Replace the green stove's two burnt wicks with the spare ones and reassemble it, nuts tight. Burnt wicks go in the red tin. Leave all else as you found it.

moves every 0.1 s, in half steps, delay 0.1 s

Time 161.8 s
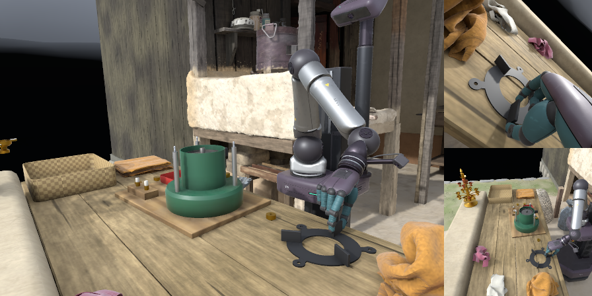C511 R567577415482597485429477434026t514519624i515573625m506545563r490543556l478542551e572479510

R499496502t502517497i502483496
Rt501505499i501495499
Rt500499500i500501500
R501492503t500497500i500503500
R501480503t500495500i500506500m500500501
R501466503t501491500i500510500m500499505r500499502l500500503
R500456504t501494500i500507500m500499506r500498506l500499504
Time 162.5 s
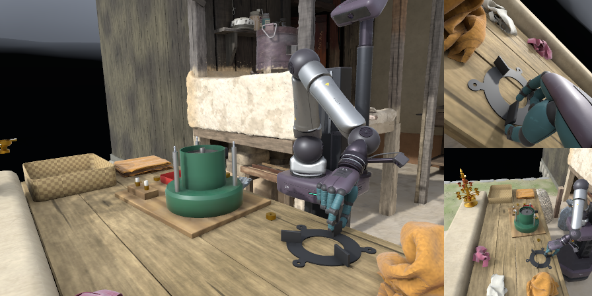C511 R567575415482597484429476434033t514514624i515578626m506545563r490543556l478542551e572478511

R501456503t501497500m500500506r500498504l501498506
R499470502m500500506r500497504l500499503
R499484502m500499505r500498504
Rt500501500m500499504l500500502
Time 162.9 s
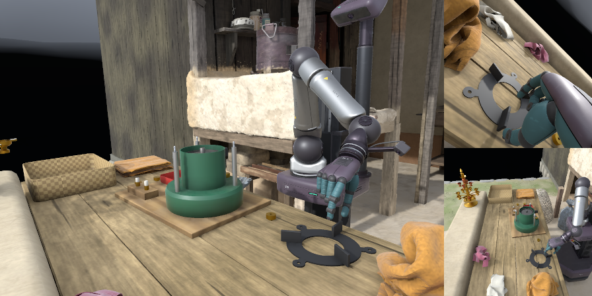C511 R567569415482597484429476434039t515509624i515584626m506544571r490540562l478540557e573476515

hold
Rr500501501
Rr500501501
Rt500498501i501503500m500500504l501499501
Rt500491501i504510501m499504522
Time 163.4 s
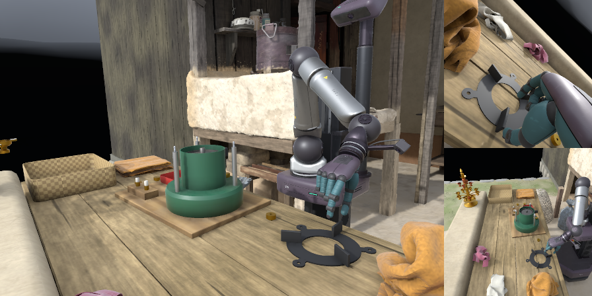C511 R567569415482597484429476434039t515510624i515584626m506543575r490540565l478540559e573476515

Rt500483500i505514500m498527543r500500501
Rt500481498i506518498m500552544
Ri506512498m501555527
Rm502537507
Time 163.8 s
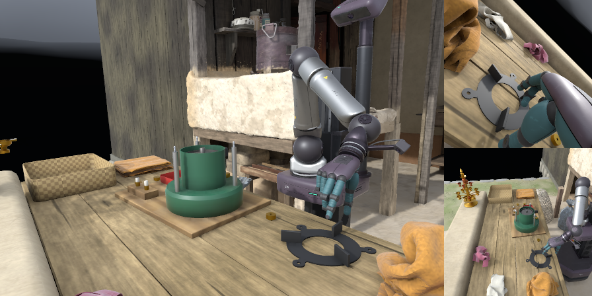C511 R567569415482597484429476434092t515490623i522604625m505589626r490540566l479539559e573476515

Rm501517500
hold
hold
R486482511t500512501i500490501m500493499
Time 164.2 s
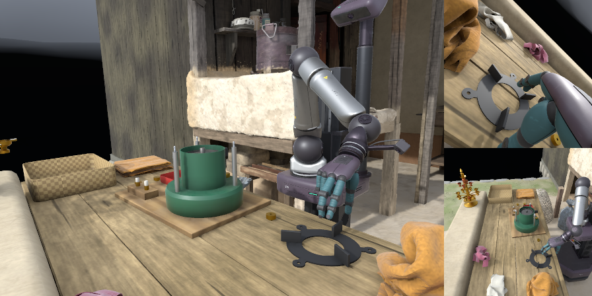C511 R567569415482597484429476434096t515488623i524606624m506606626r490540566l479539559e573476515

R468464521503500499500t500517502i500485501m500488500
R443446537504500497500t500515501i500486500m500488500
R422436550504500495500t500512500i500489500m500488500
R408434561505500494500t500511500i500488500m500488500
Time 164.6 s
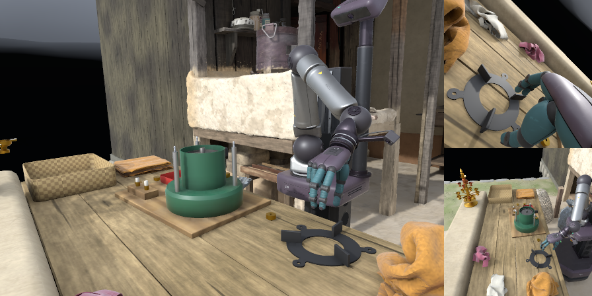C511 R559561420483598486429478433069t515506625i524588625m506592625r490540566l479539559e574473525

R402436564505500494500t500513500i500487500m500488500
R400438564505500494500t500512500i500488500m500488500
R398440563505500494500t500510500i500488500m500488500
R397442564505500494500t500509500i500495500m500488500
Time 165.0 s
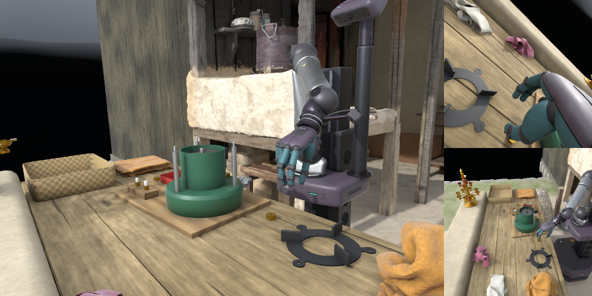C511 R541550431488599489428484433039t515520625i524573625m506576625r490540566l479539559e580470539

R396444566505500494500t500502500i500495500m500495500
R395446568507500494500t500503500m500495500
R396448566507500494500t501503499m500498499
R396450566508500493500t501511498i499494499m500494499r500501498l500500498
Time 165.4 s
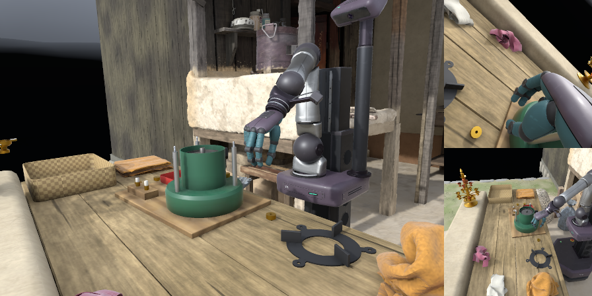C511 R523541443491599493427489433028t515525624i524568625m506569625r490540566l479539559e584470544

R395452568506500492500t501504499i500497499m500498499r500501500l499500500
R394454567505500494500t501510498i499495499m500495499r500501498l500500498
R393458569505500494500t499495501i500503501m500501501r500500501l500500501
R391466568507498494500m500502501
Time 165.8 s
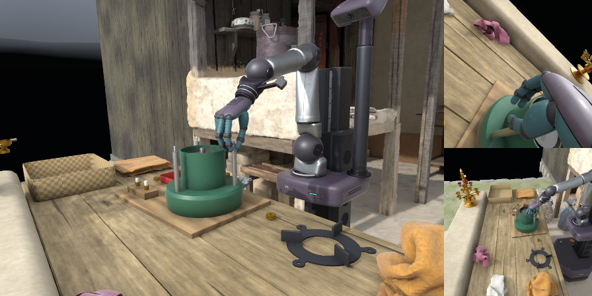C511 R505533455496600496427494432015t516534623i523564625m506565624r490541564l479539558e582470544

R394476567507500494500
R415492555504500495500
R438506542504500495500t500499500
R467510524
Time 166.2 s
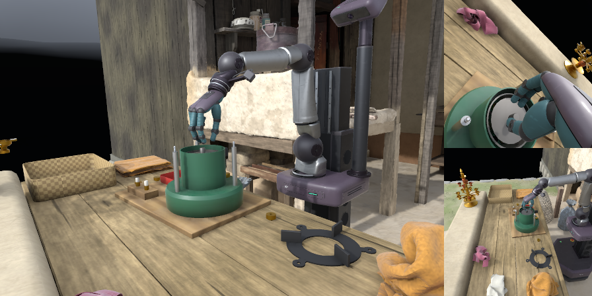C511 R489531465500600500427499432026t515526624i523567626m506567625r490540566l479539559e575470542

R486506511
hold
hold
hold
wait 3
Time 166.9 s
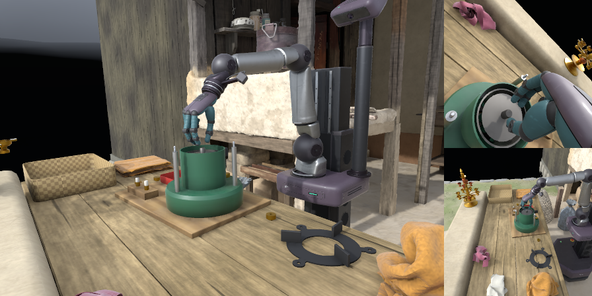C511 R487532466500600500427500432026t515526624i523567626m506567625r490540566l479539559e574471542

R502500501
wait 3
R503510504
R503522504
R503530504
R503530504
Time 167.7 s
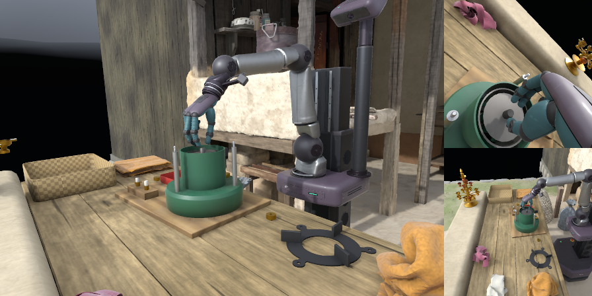C511 R487534466500600500427500432026t515526624i523567626m506567625r490540566l479539559e574471541

R501520503
hold
hold
hold
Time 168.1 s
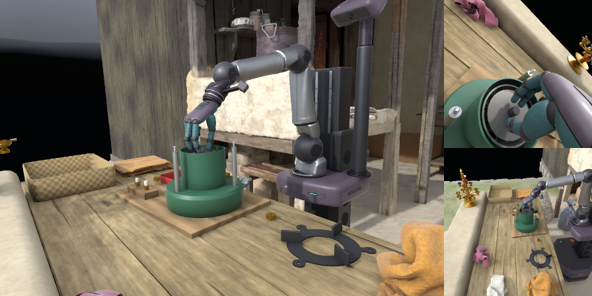C511 R487538466500600500427500432026t515526624i523567626m506567625r490540566l479539559e574471541

R502500501t500504500i500494500m500495500
hold
Rt500504500i500494499m500495500
Rt500504500i500494499m500495500
Ri500495500m500495500
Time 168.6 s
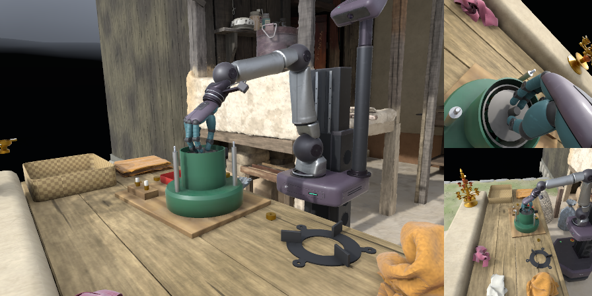C511 R487538466500600500427500432016t515530624i523561625m506562625r490540566l479539559e574471541

Rt500503500i500496500m500495500
Rt500504500i500496500m500495500
Rt500499500i500495500m500500499
Rt500502500i500499500m500498499
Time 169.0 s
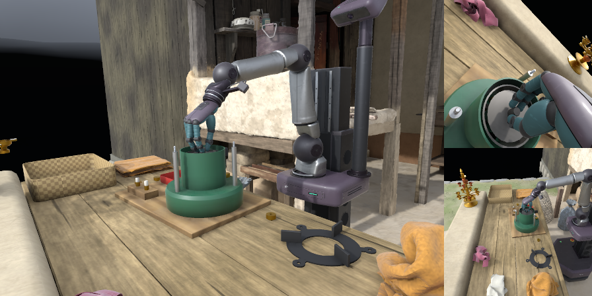C511 R487538466500600500427500432010t515532625i524556626m506558626r490540566l479539559e574471541

Rt501510497i499497498m500495497r500500499l500500499
Rt502518494i498495497m500491496r500500497l501500497
Rt501516495
Ri499494498r500500497l501501497
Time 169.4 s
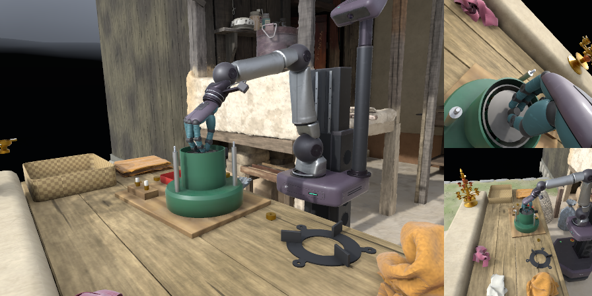C511 R487538466500600500427500432007t516534624i523555625m507558625r490540564l479539557e574471541

R501496503r500500497l501501498
R501478503l500500498
R502456501r499500497l500500498
R504434495499498502500
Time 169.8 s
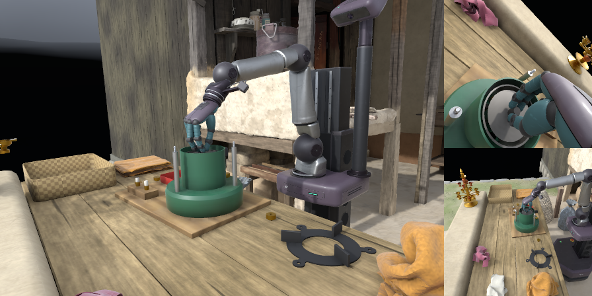C511 R487536466500600500427500432007t515534624i524555625m507558625r491540561l479540555e574471542

R512426484t501515495i498494498r500501497l500501498
R531432457500492500500t501517494i498493497m499490496l500501498
R550450426500488500500t501519494i498492497m499489496r500501498
R565480403500484500500t502520492i498491496m499488495l500501499e478504485
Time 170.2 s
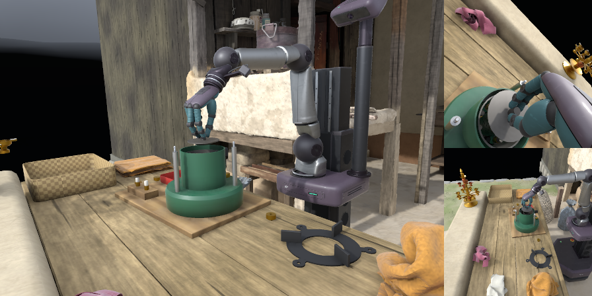C511 R490524461500600500429500430007t515534624i523555625m507558625r490541558l479541552e574471541

R571510396500484500500r499501499l500501499
R570536398498484499500
R566558401498484499500
R562576410498486499500
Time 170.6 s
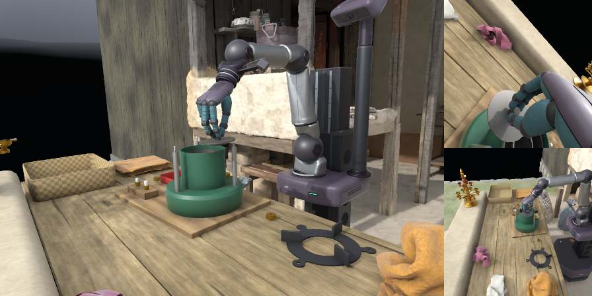C511 R502527443500600500436500423007t516534624i523555625m507558626r490542556l478542551e569472536

R555592420500488500500
R547604433500490500500
R539614445498490499500
R531620457498492499500
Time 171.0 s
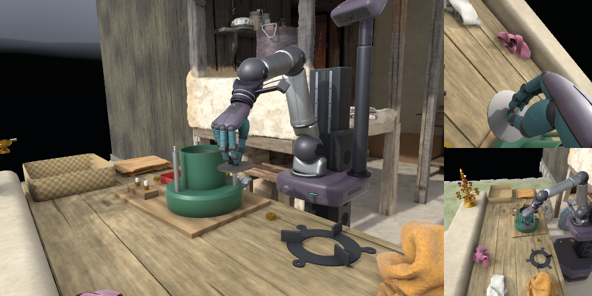C511 R511543428500600501442500419007t516534624i523555625m507558626r490542556l478542551e564474529

R523624469
R516620481
R510610489499498502500
R504584495
